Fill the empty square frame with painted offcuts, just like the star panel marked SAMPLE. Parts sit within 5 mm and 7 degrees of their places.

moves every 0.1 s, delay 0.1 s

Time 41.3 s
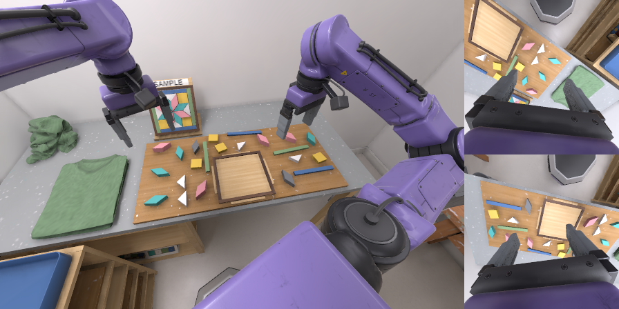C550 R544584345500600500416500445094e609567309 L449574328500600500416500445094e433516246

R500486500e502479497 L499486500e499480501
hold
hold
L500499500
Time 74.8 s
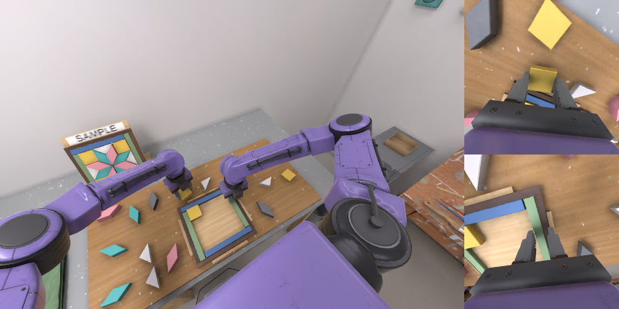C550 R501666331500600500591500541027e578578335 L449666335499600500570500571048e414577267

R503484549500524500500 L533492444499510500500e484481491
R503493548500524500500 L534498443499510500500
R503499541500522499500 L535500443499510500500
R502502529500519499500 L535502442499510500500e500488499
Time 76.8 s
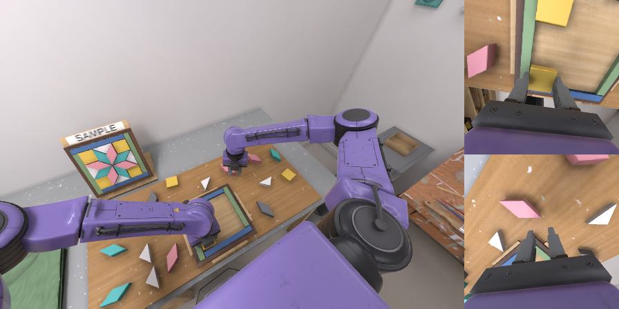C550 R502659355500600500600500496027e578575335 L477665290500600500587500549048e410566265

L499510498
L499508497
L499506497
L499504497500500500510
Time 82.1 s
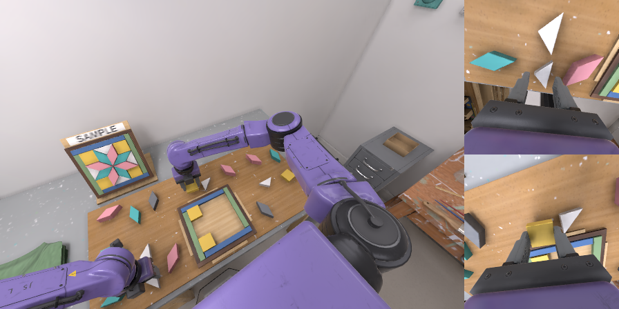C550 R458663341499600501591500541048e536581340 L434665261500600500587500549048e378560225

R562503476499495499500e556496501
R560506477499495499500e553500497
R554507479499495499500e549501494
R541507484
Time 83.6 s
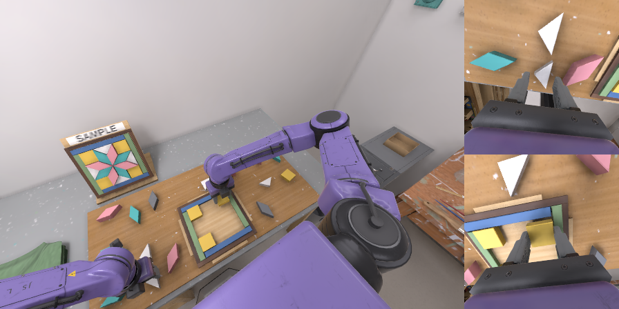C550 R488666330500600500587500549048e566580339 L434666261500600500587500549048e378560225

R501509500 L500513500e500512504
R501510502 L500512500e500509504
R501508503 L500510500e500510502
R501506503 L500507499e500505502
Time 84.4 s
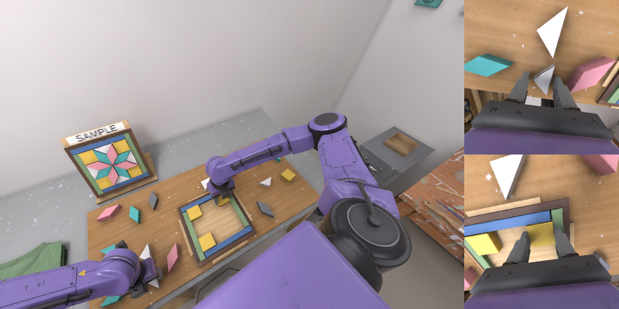C550 R489670331500600500587500549048e565581339 L435671261500600500588500548048e378564227

R500500501500500500510 L500500500500500500460
L500500500500500500460
R500500500 L500500500500500500461
hold
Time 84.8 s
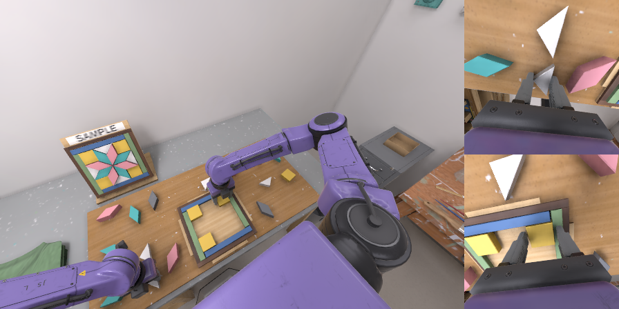C550 R489670331500600500587500549058e565581339 L435671261500600500588500548033e378564227

R500499499 L500498500
R502493501500502500500 L501493502500498500500
R506487503500505500500 L503485505500494500500
R518481507500511500500 L509478514500488500500
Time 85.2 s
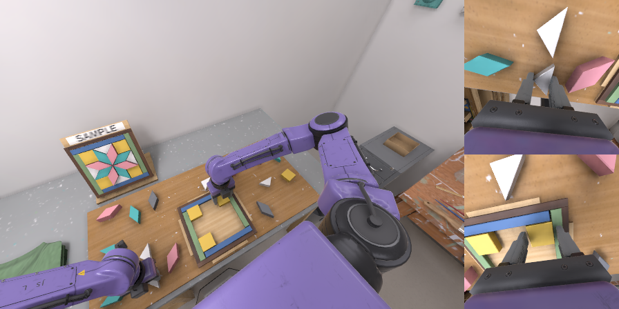C550 R489669331500600500588500548058e566581339 L435670261500600500587500549033e378564227

R531480512500517500505 L516474522500482500500
R542485516500521500500 L521479530500478500500e515489527
R547492519500523500500 L523487534500476500500e518495532
R549498519500523500500 L524494536500475500500e519500534
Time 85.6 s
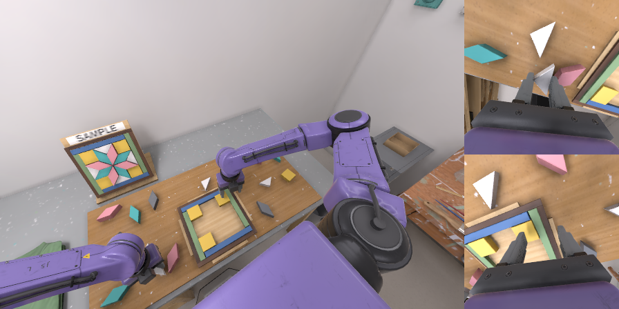C550 R501663336500600500596500526063e580577335 L440662270500600500572500569033e382558235

R548499520500523500500 L524498537500475500500
R549500519500523500500 L524499536500476500500
R549500519500523499500 L524500536501476500500
R549500519500523499500 L524500536501476500500
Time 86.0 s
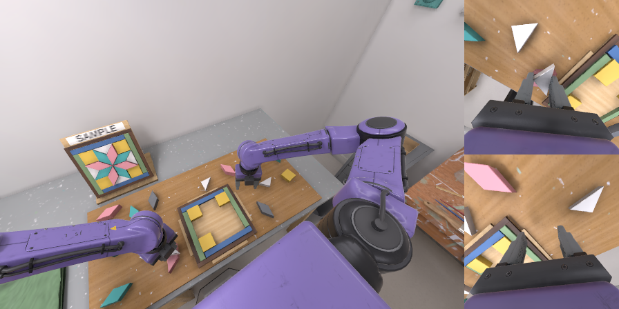C550 R516663342499600500600501503063e591576328 L448662281500600499552501585033e388558244

R549500520500523499500 L524500536501475500500e525504527
R549500520500523500500 L523500536500475499500e525506525
R549501519500523500500 L523500536500476499500e525506523
R549500519500523500500 L523499536501476500500e526505522
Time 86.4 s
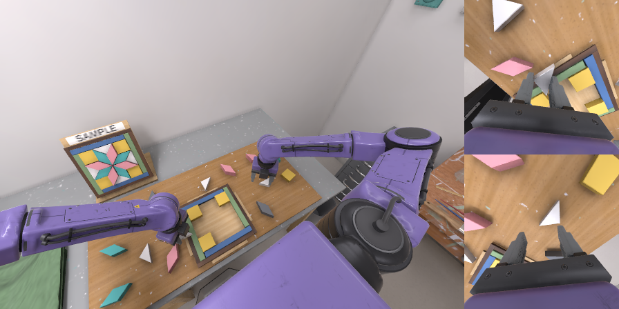C550 R533662349499600500597501475063e602575318 L455662294500600499525501597033e397559254

R549500519500523499500 L524499536501476500500
R549501520500523499500 L524499536501476500500
R548502519500523499500 L524500537500476500500
R546504518500523500500 L523501537500475500500
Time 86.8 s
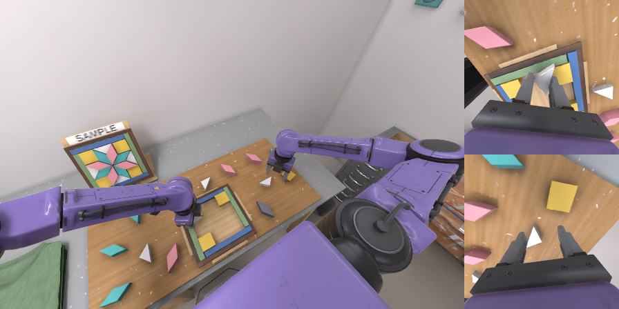C550 R549662356500600500587500450063e610575309 L463662306500600499497500600033e407561262

R542505517500523500500 L523502536500475500500
R533505513500520500500 L522503534501476500500e531511515
R522504509500515500500 L521505531501477500500e528513512
R511503504500509500500 L515505524501480500500
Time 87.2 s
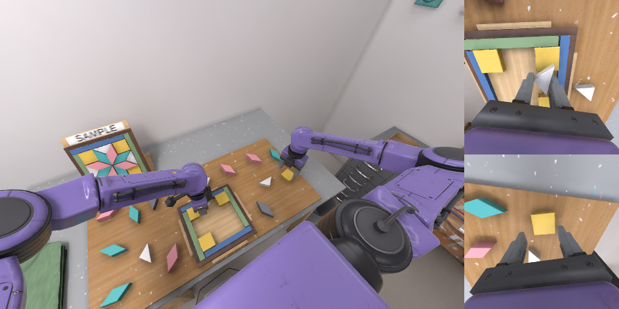C550 R563664361499600500571500430063e613576303 L471662318500600499468501595033e418563268

R505501502 L510505516501484500500
L504503509501490500500
L502501503
hold
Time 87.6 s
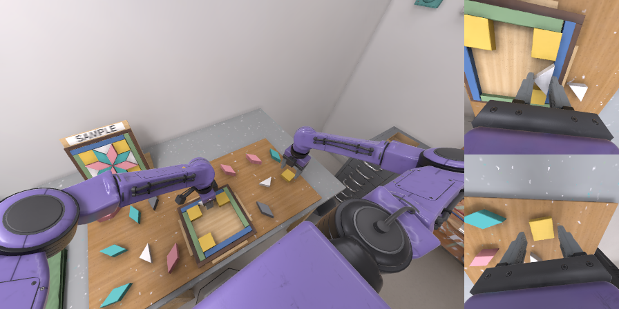C550 R565665362499600500567500426063e613576302 L475664324500600500452500588033e425567271

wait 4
L499500500
R499500499 L499500501
R499504499 L499501501
R499508498500500499500 L499503500
R500512499 L500507500
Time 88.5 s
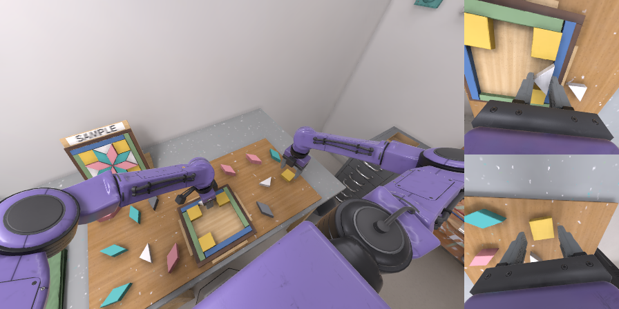C550 R565665362500600500567500426063e613576303 L475664324500600500451500587033e425567271

R500513499 L500511500
R500512500 L499513501
R500509500 L499512502
R500506500 L499509502
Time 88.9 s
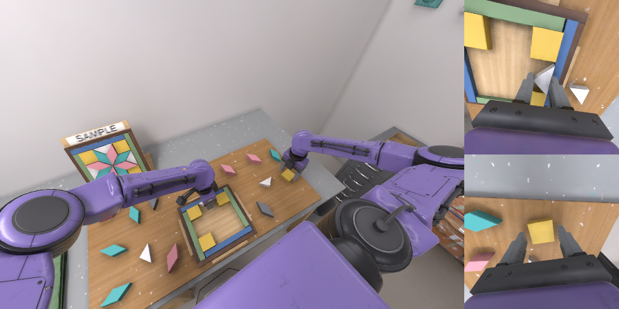C550 R565669362500600500567500426063e612576304 L475667324500600500451500587033e426569272

R500504499 L499506502
hold
hold
hold
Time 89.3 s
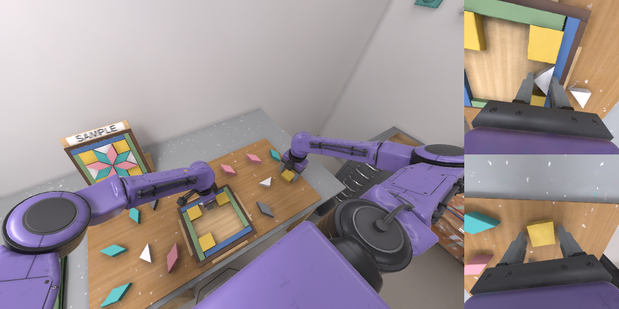C550 R565671362500600500567500426063e612576305 L474670325500600500452500587033e427571272

R500500500500500500460 L499500500500500500510
R500500500500500500460
R500500500500500500460
R500500500500500500490 L500500500
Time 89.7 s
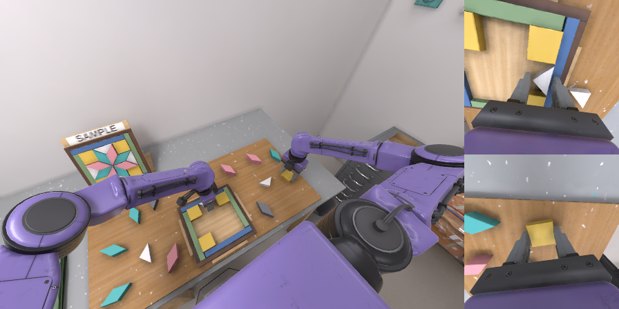C550 R565671362500600500567500426048e612576305 L474670325500600500452500587043e427571272

R498499499500500500490 L500499500
R493493494500501500490 L498493499500502500500
R484486486500502500500 L492487499500505500500
R472478475500503500500 L477481497500511500500e476490492
R461475464500504500500 L462479494500516500506
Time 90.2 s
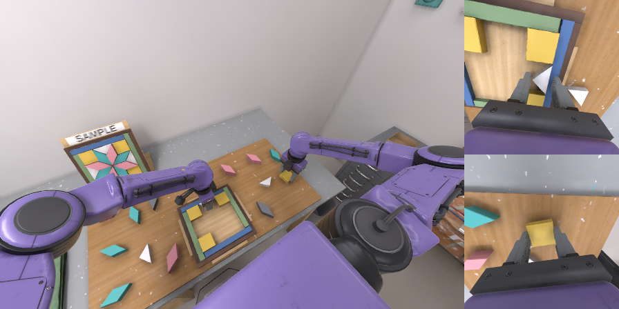C550 R561669359500600500566500425048e612576304 L473667325500600500455500589043e425569271

R454480458500505500500 L449484492500520500500
R451489455499505500500 L444491491500521499500
R451496455499505500500 L441498491500522500500e457500477
R452499455499505500500 L440500492500522500500e458505475
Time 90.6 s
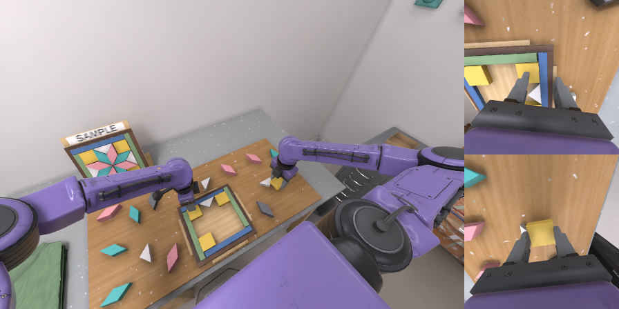C550 R547662346500600500562500421048e613576304 L456662323500600500476500597049e413566266

R452500455500504500500 L441501491500522500500
R452500455500504501500 L440500491499522500500
R451500455500505501500 L441500490499522500500
R451500455499505501500 L440500491500522501500
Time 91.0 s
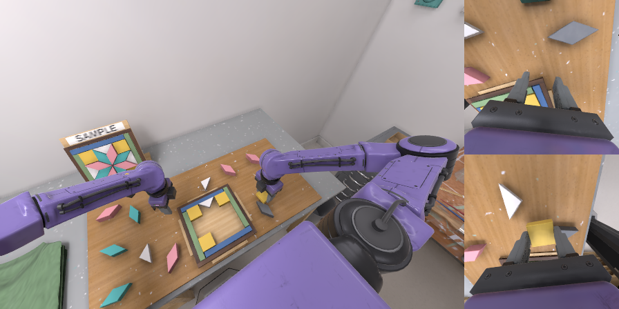C550 R530662330501600501557500418048e607576312 L436662319501600500502500600049e399567257

R451501455499505500500e457508542 L441501491500522501500e473508472
R452503456499505500500 L441503491500522501500
R454505457500505501500 L443504491500522500500
R457506460500504501500 L447505492500521500500
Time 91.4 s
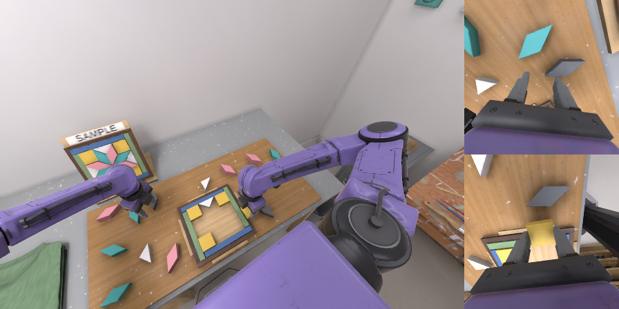C550 R514663315501600500552499415048e593578326 L416663316500600500528500596049e389569248

R468507469500503501500 L460505494500518500500
R478506479 L473504496500514500500
R489504490 L487503498500509500500
hold
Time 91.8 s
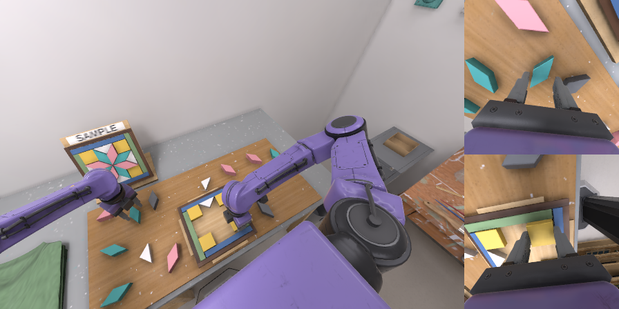C550 R504665305500600500550500413048e577581336 L403664314501600500547500588049e385571242

R499500499500501500500
hold
hold
hold
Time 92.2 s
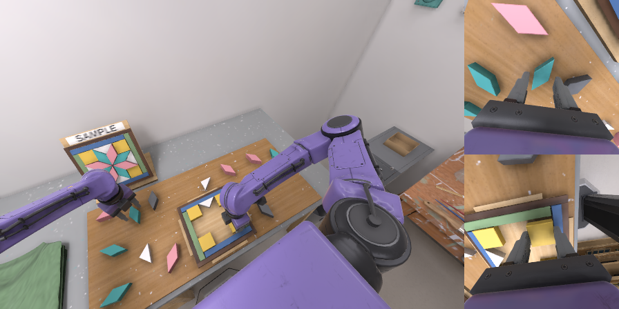C550 R503665304500600500549500413048e574581336 L402665314501600500549500587049e384572241

hold
hold
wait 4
R501501500 L501503500
R501502500 L501506500500500501500
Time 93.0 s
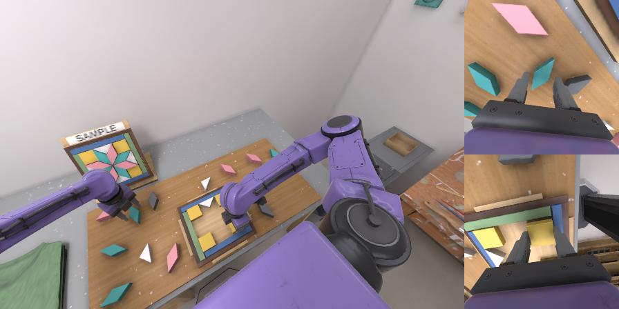C550 R503665304500600500549500413048e574581337 L402665314501600500549500587049e384572241

R501506500500499500500 L500509500e502507502
R501509500 L500510500e501508501
R502510499 L500509500
R503508499 L500508500
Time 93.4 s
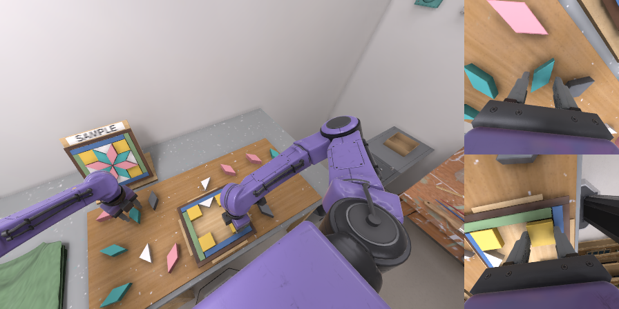C550 R503667304500600500549500413048e574582336 L402668314500600500549500587049e385573242

R503506498 L500505500
R503503499 L500503500
R502502499 L500502500
hold
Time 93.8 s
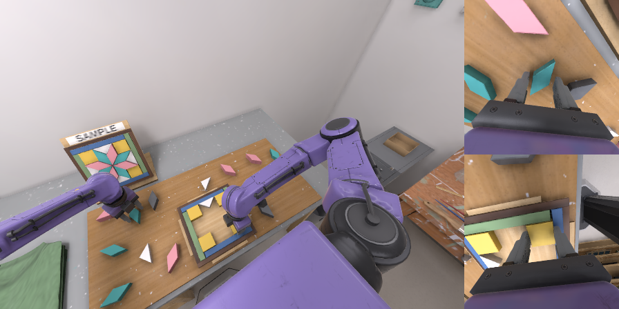C550 R504669304500600500549500413048e574583336 L402669314500600500549500587049e385575242

hold
R501501500500500500510 L500500500500500500460
R501501500500500500509 L500499500500500500460
R500500500 L500499500500500500463
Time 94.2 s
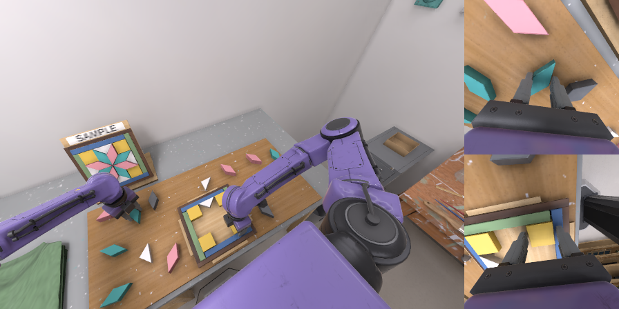C550 R504670304500600500549500413058e575583336 L402670314500600500549500587034e385575242

hold
R500498500 L502499499
R502493502e508498498 L509493500
R505487507e515496495 L520486500500498500500
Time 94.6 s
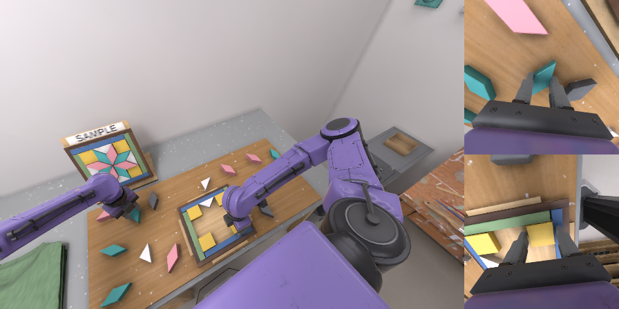C550 R504669304500600500549500413057e575583336 L402669314500600500549500587033e385575242

R515482520 L537477501500497500500
R526480534500500500491 L552474501500495500500
R535485545 L562479502500495500500e515485519
R539492550499499500500 L565487501500494500500
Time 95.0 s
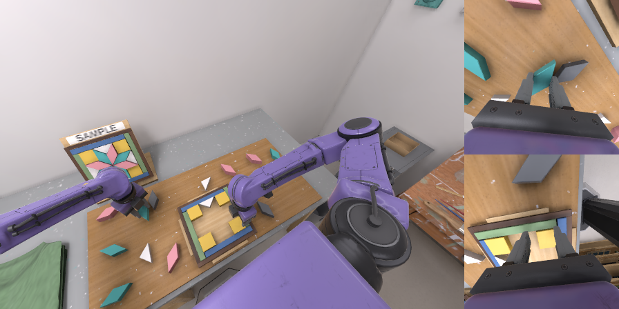C550 R511663314500600500549500413048e588579330 L418661315499600500545500589033e388568246

R540498553 L565495501499494500500
R540500554500499500500 L564498502500494499500
R541501554 L564500502500494499500e529499528
R541502553 L565500501500494499500e531501527
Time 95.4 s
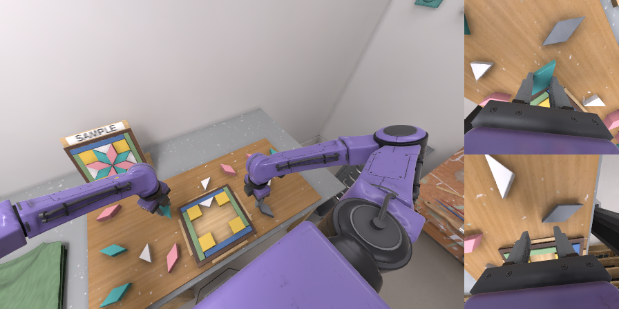C550 R523662329500600499550499414048e599576321 L437660316499600500539500592033e394566253

R539503551 L565501501500494500500e535500527
R536505547501499500500 L564502501500494500500e537502526
R527505536 L561503501500494500500
R519505524 L556505501500495499500
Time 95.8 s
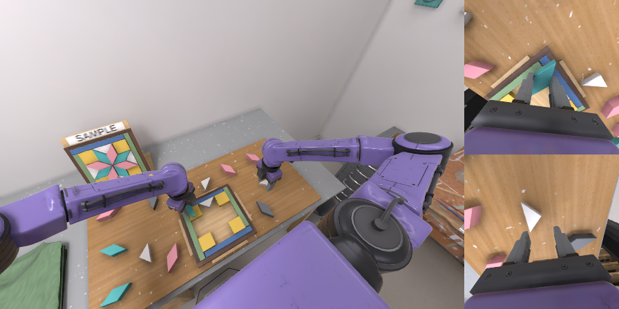C550 R536664347499600500551500414048e605576314 L459661316499600500532501595033e405566262

R509503512 L543505501501496499500
R504501505500500499500 L529504500
L515503500
L506501500500499500500
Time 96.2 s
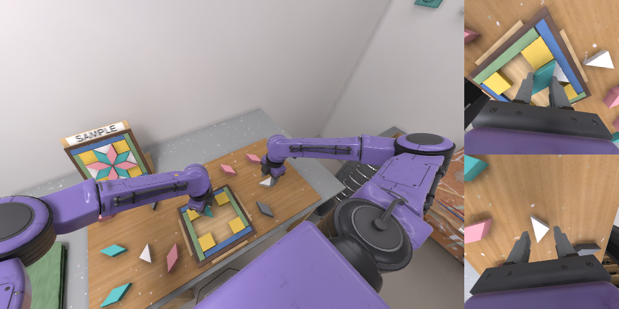C550 R539665351500600500551500414048e606575313 L473662317500600500528500596033e416568268

hold
L500500500
hold
hold
hold
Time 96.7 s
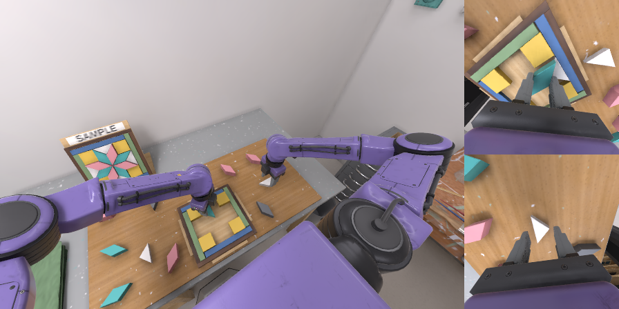C550 R539665351500600500551500414048e606575314 L474663317500600500527500596033e418568269

hold
hold
L499500499
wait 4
R500504500 L499501500
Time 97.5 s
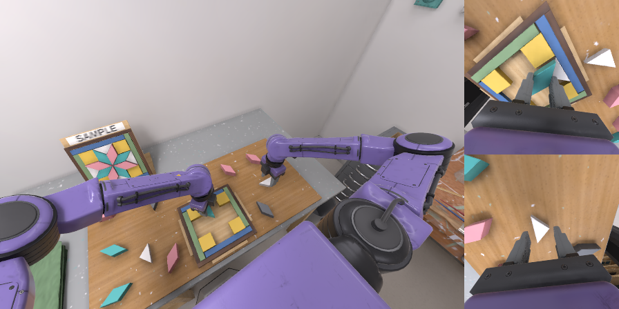C550 R539665351500600500551500414048e606575314 L474663317500600500527500596033e418568269

R500508499 L499503500
R500512499 L499507500
R500513500 L499511500
R499512500 L499513501
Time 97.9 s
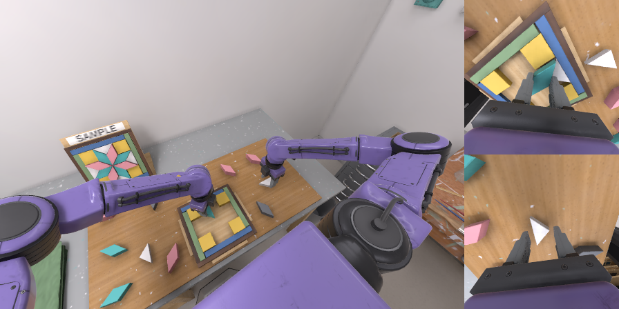C550 R539668351500600500551499414048e605576315 L474664317500600500527500596033e418568269

R500510500 L498512502e499512500
R500507500 L497509503e499510500
R500504500
L498502501
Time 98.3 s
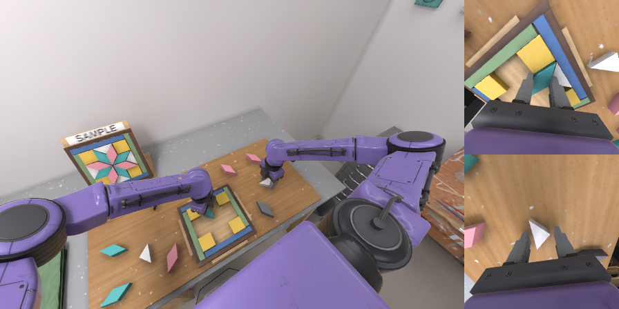C550 R539671351500600500551500414048e604576316 L473668317500600500527500596033e418572269

hold
hold
R500500500500500500460 L500500500500500500510
R500500500500500500460 L500500500500500500509
R500500500500500500460
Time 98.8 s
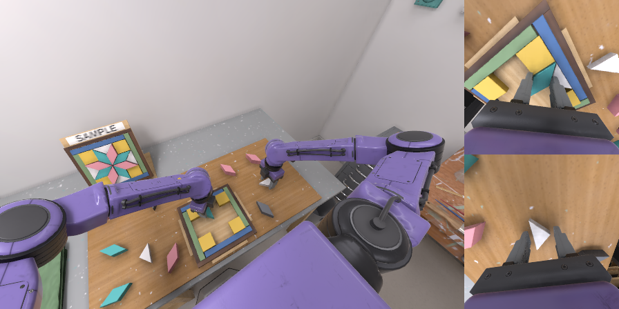C550 R539671351500600500551500414046e604576316 L473668317500600500527500596043e418572269

R500500499500500500490 L500500500
R497496497500497500490 L499497499500499500500
R491489494500492500490 L497491497500497500500
R482481488501486500500 L490486490500492500500
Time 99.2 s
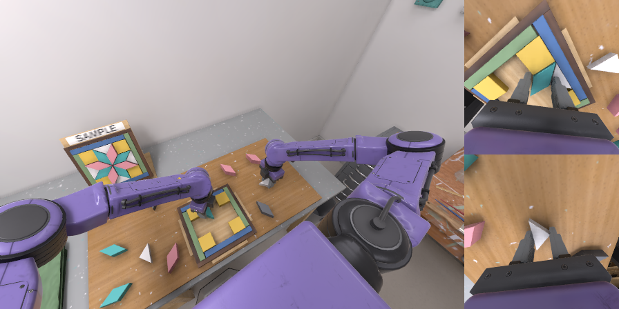C550 R539671351500600500553500415033e604576316 L473668317500600500527500596042e418572269

R472475481500482500500 L480483478500485500500
R465476476500479500500 L469486468500480500506e469473482
R461483473500477500500 L463491461500477500500e464475477
R460491473500477500500 L460496459500476500500e464478474
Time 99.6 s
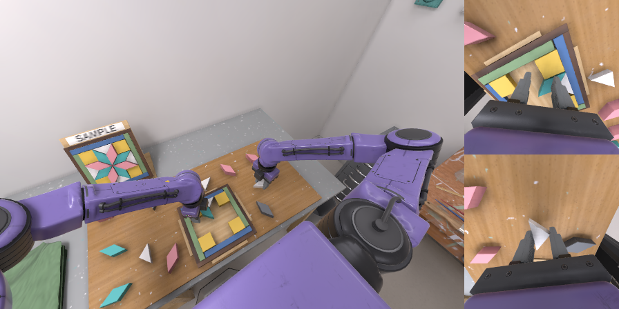C550 R528662343500600500572500431033e601575319 L464663308500600501506499600048e408563264

R460496473500477500500 L460499457499476500500e467480473
R461499473500477500500e473504523 L460500457499476500500e469481471
R461500472500477501500e470505523 L460500457499476500500e469483468
R461500472500477501500e467505523 L459501457499476500500
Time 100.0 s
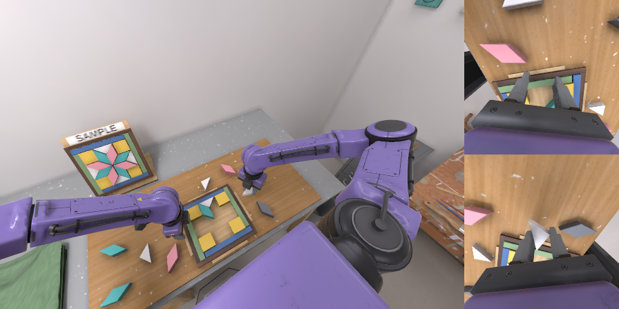C550 R516662335501600500587500450033e595576325 L452662296500600501481499598048e400557256

R460499473500477501500e463504523 L459501457499476500500
R460499473500477500500e459503523 L459500457499476500500
R460500472500477500500e459505521 L459500457500476500500
R460500472499477500500 L460500457500476500500
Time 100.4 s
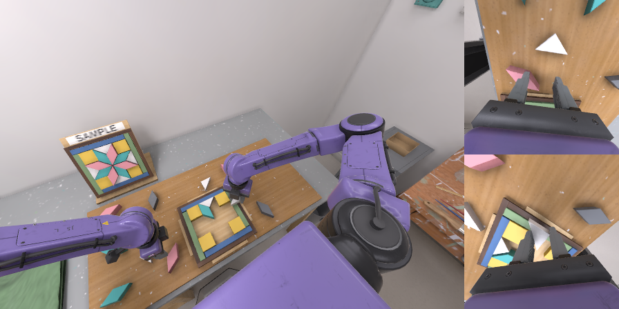C550 R503661326500600501597500475033e583577333 L438662281500600500455500589048e390552244

R460500472499477500500 L460500457500476500500
R461499473500477501500 L460501457499476500500e478495447
R461499473500477501500 L459502458499476500500e480499443
R461500473500477501500 L460503459499476500500e484503442
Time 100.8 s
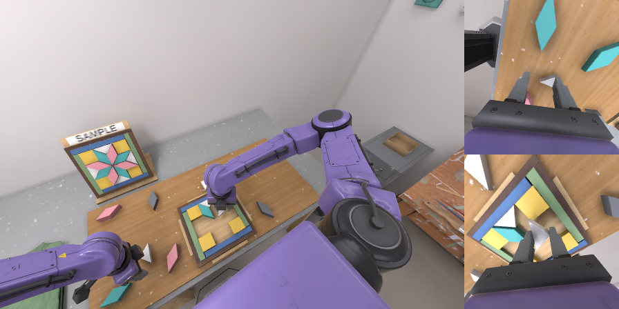C550 R489662316500600500600500503033e567579339 L425662267500600501431500573048e381549227

R460501472500477500500 L462505460499476501500e487505441
R461502473500477500500 L469506466499478501500
R463504474500477500500 L478506475499481501500
R470505479500479501500e464509497 L487504485499487500500
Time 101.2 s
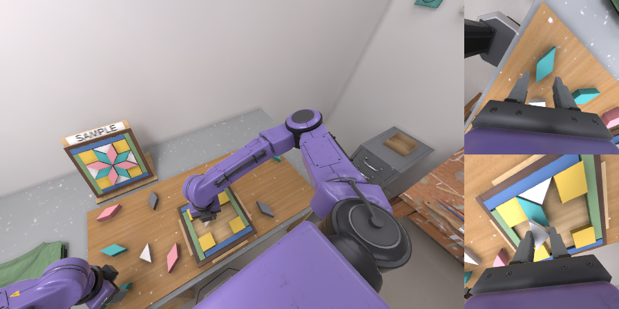C550 R476662307501600500596499530033e550580342 L413663254500600500414500552048e376550207

R478505485500482501500e476509497
R487504492500488501500
L499500500
hold
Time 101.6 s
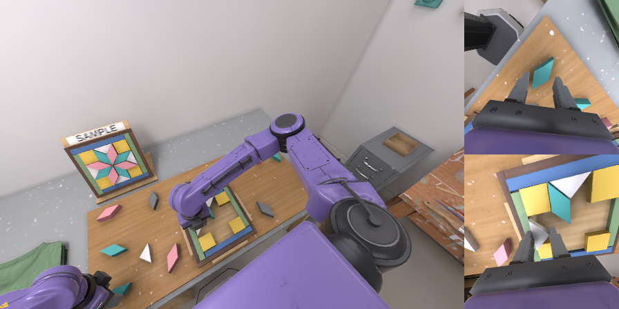C550 R468664302500600500588500548033e539583340 L411665251500600500410500544048e376552201

R500500499500499500500
hold
hold
hold
hold
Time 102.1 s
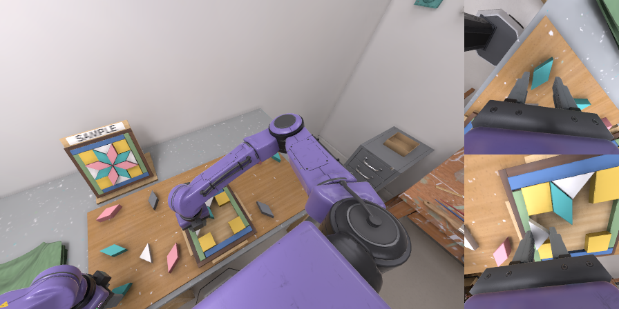C550 R468664302500600500587500549033e538583340 L410665251500600500410500544048e376551201

R500501500 L501503499
R500503501 L501507499501499501500
R500507500 L501510500
R500511500 L500510500
R500513499 L500509500500500500500
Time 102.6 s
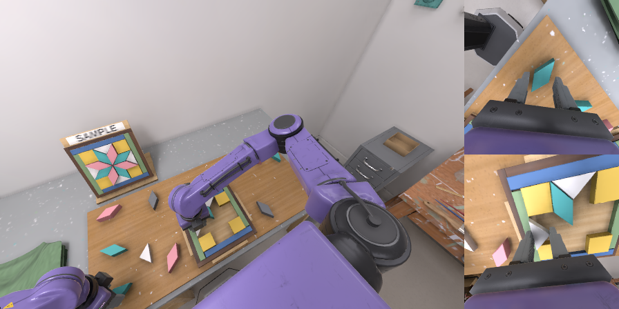C550 R468665302500600500587500549033e538584340 L410667251500600500410499543048e376552203

R498512499 L500507500
R498509499 L500506500
R498506499
L500502500
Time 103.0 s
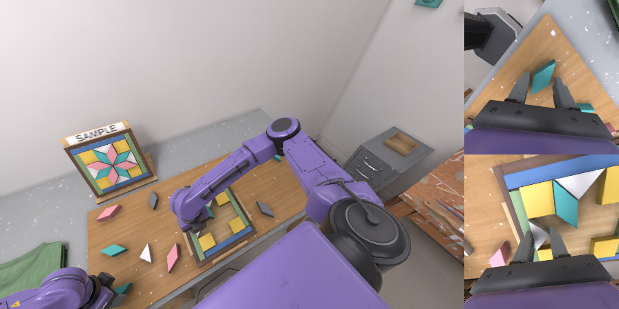C550 R468669301500600500587500549033e537586340 L410669251500600500410500543048e375554205

hold
hold
R500500499499500500510 L500500500500500500460
L500500500500500500460
L500500500500500500461
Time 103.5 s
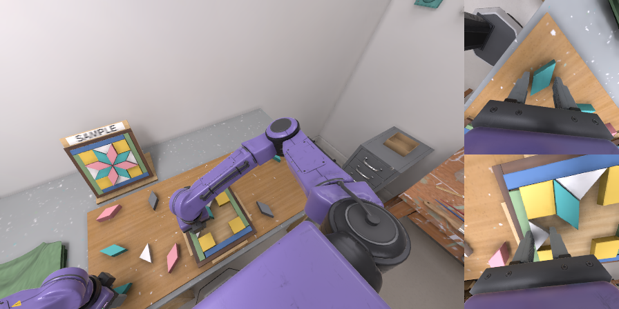C550 R468670301500600500587500549043e537586339 L410670251500600500410500543034e375554205

hold
R500499501 L501498500
R500493503500502501500e505499501 L503493501
R500487508500505501500e507494502 L507485505
R500481521500511500500e512490503 L520476515500499500500e505487514
